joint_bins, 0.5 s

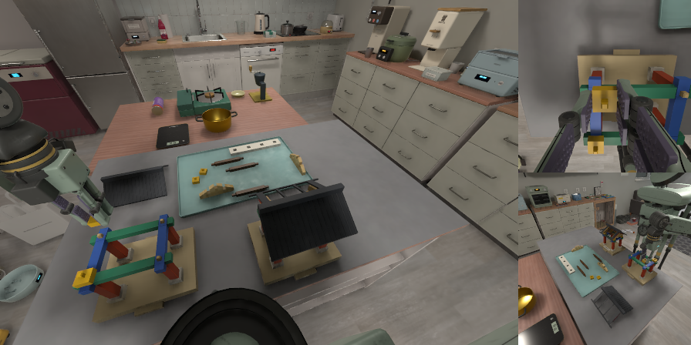R joints -98 107 66 112 64 105 -21, 543 242 1001, 0 0 -100, -2 -100 0, 25. Torso joints 602. Base. Camera 234 -25 1335, 68 -21 -70, -30 -95 0

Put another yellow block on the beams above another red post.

115 131 136 134 128 117 138 37 128 128 128 128
